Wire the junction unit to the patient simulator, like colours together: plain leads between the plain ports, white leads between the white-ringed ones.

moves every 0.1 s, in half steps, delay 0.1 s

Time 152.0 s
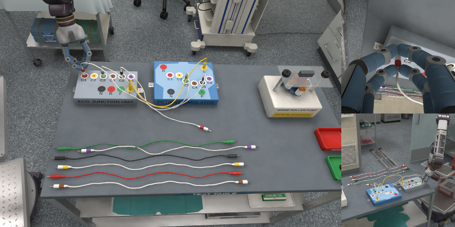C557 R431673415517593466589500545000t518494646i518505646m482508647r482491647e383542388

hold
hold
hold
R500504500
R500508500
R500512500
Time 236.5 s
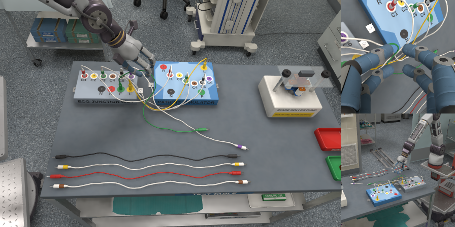C557 R494650389551585511580458456013t518486647i518514646m482514646r482485647e392537360

R543502465523526485500
R544504463523526485500
R544504463523526485500
R544504463523524485500
R541506464523524485500
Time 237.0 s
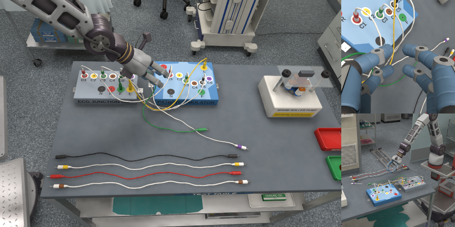C557 R506651380565575514560461430013t518486647i518514646m482514646r482485647e397539357

R541506464523524485500
R540508466521524484500
R542510468521522484500
R542514468521522484500
R543518469521524482500
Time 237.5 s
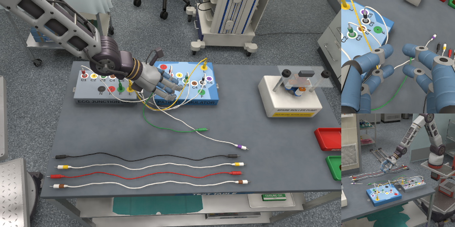C557 R518652371577562513538472412013t518486647i518514646m482514646r482485647e406543354

R542524468521524482500
R540530468521522482500
R539538470521522482500
R538546473521524482500
R537554475520524482500
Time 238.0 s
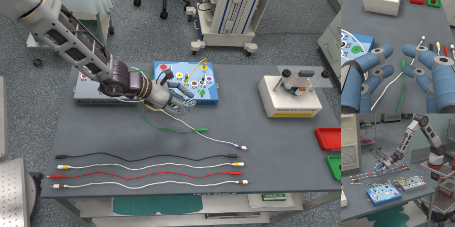C557 R530659362588547507514488402013t518486647i518514646m482514646r482485647e419553353

R533564480516522485500
R530582483512516490500
R526584488508510496500
R517568494504506501500
R509542499
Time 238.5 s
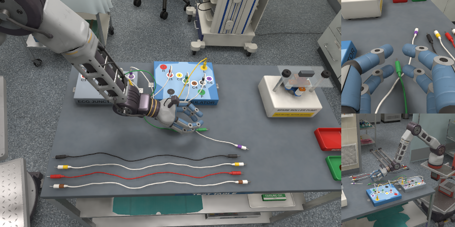C557 R539678357593537497496501400013t518486647i518514646m482514646r482485647e436571355

R504522501
hold
hold
hold
R500500500500496500500t500497500i500503500m500503500r500498500
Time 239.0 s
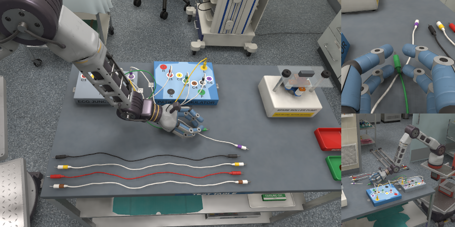C557 R540684357593537496495502400013t518486647i518514646m482514646r482485647e440576355

R503500497497488501500
R507498494497482501500t500498500m500502500
R507498494497480501500
R506502496498482499500
R503506497
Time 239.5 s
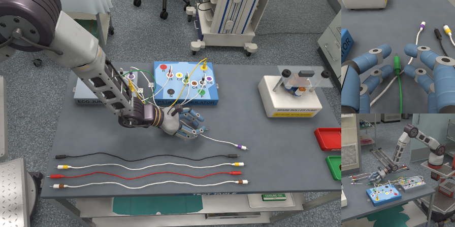C557 R541684356592538508508500400018t518483647i518517646m482517646r482483647e440575351

R500510500
R500510500
R500512500
R500510500
R500510500
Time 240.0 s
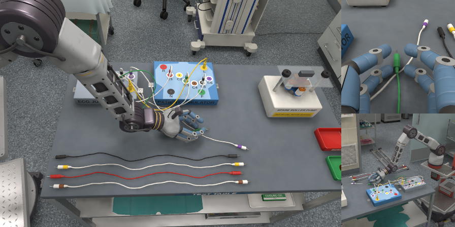C557 R541687356592538510511500401018t518483647i518517646m482517646r482483647e441578349

R500510500
R500500500
hold
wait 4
Rt500502500i500499500m500499500r500502500
Rt500505500i500495500m500496500r500505500
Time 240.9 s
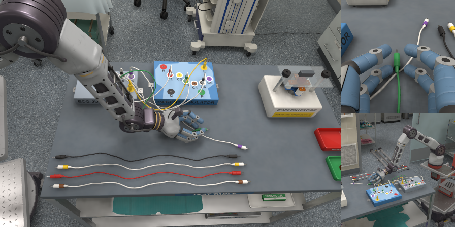C557 R541687356592538510511500401018t518483647i518517646m482517646r482483647e442578349

Rr500505500
Rt500505500i500495500m500496500r500505500
Rt500505500i500495500m500495500r500506500
Rt500505500i500495500r500506500
Rt500505500i500495500m500495500r500506500
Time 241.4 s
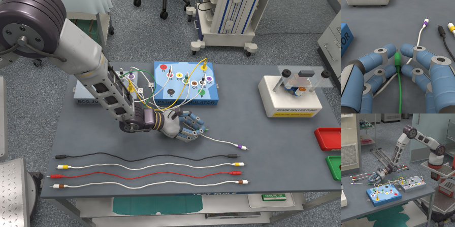C557 R541687356592538510511500401004t518491647i518511647m482512647r482489647e442578349

Rt500505500i500495500m500495500r500504499
Rt500505500i500495500m500499500r500501499
Rt500506500i500494500
Ri500493499m500500499
R500502500t500505498i500493497m500493498r500507498
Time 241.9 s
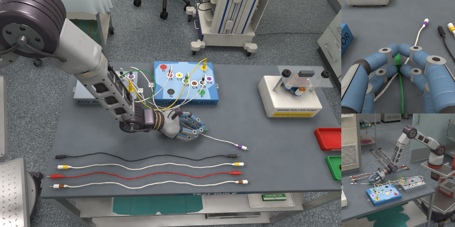C557 R541687356592538510511500401000t518495648i518508649m482511647r482490647e442578349

Rt500509495i500487493m500487495r500513495
Rt500512493i500482491m500483493r500517493
Rm500483493r500517493
hold
hold
hold
